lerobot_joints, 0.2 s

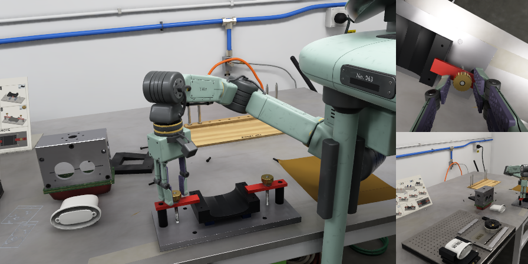R joints -31 107 -71 103 -69 104 -66, 264 455 103, 0 0 -100, -41 91 0, 38. Torso joints 614. Base. Camera -461 563 516, 91 -22 -35, -25 -97 -6
{"j1.pos": -30.6, "j2.pos": 106.5, "j3.pos": -70.5, "j4.pos": 102.6, "j5.pos": -68.8, "j6.pos": 104.3, "j7.pos": -65.7, "grip.pos": 31, "t1.pos": 613.8, "forward.pos": 0.0, "left.pos": 0.0, "turn_left.pos": 0.0}

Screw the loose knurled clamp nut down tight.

{"j1.pos": -30.6, "j2.pos": 106.4, "j3.pos": -70.6, "j4.pos": 102.9, "j5.pos": -69.2, "j6.pos": 104.3, "j7.pos": -93.2, "grip.pos": 32, "t1.pos": 615.2, "forward.pos": 0.0, "left.pos": 0.2, "turn_left.pos": 0.0}
